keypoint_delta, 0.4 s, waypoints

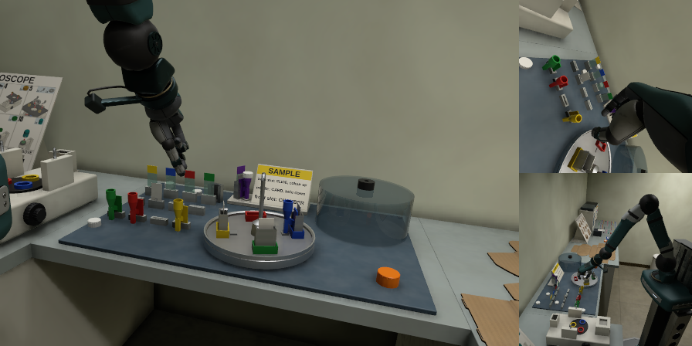R -132 174 662, 34 94 1, -10 2 99, 16, tips 15 25 124, 15 69 125, 6 43 74. Base. Camera 313, 2 26 97, 100 -7 0

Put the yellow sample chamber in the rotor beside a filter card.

R481574495529489517518488524t500500500i500500500m500500501 B500500500
